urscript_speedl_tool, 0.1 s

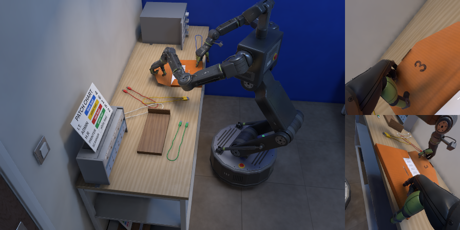R 172 1320 1933, -3 100 -1, -83 -3 -56, 66, tips 15 -11 123, 15 97 126, 6 44 74, -10 40 66, -22 39 59. L -147 1315 1794, 3 99 -10, 95 -6 -32, 38, tips 15 -11 113, 15 -83 114, 6 -44 75, -10 -40 66, -21 -39 59. Base. Camera 1351, -2 69 72, 100 4 0

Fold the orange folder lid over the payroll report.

speedl(in_tool([0.002, 0.003, -0.001, 0.00, 0.00, 0.00]), a=5) # right
rq_move(86) # right
set_thumb([0.000, 0.000, 0.000]) # right
set_index([0.000, 0.000, 0.000]) # right
set_middle([0.000, 0.000, 0.000]) # right
set_ring([0.000, 0.000, 0.000]) # right
set_little([0.000, 0.000, 0.000]) # right
speedl(in_tool([0.008, 0.085, -0.158, 0.41, -0.08, -0.08]), a=5) # left
rq_move(156) # left
set_thumb([0.000, 0.000, 0.000]) # left
set_index([0.000, 0.000, 0.000]) # left
set_middle([0.000, 0.000, 0.000]) # left
set_ring([0.000, 0.000, 0.000]) # left
set_little([0.000, 0.000, 0.000]) # left
set_base([0.000, 0.000, 0.00])
